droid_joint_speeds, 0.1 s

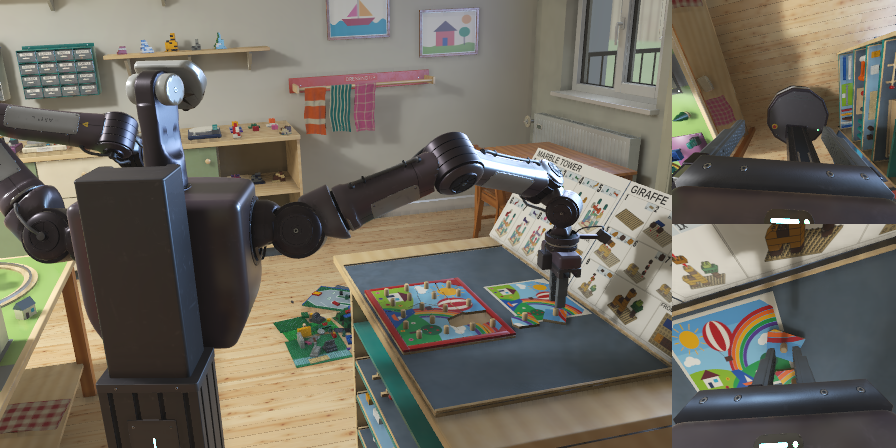R joints -17 114 -30 56 -60 45 -30, 277 -760 56, 0 0 -100, -100 -9 0, 24. L joints 162 43 -117 141 -65 51 -173, 283 138 205, 0 0 -100, 0 -100 0, 110. Torso joints 584. Base. Camera -983 -361 667, 95 6 -32, 5 -100 -4

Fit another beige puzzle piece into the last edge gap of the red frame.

[-0.01, -0.01, 0.00, 0.00, 0.01, -0.01, 0.00, 0.78, 0.00, 0.00, 0.00, 0.00, 0.00, 0.00, 0.00, 0.00, 0.000, 0.000, 0.000, 0.00]
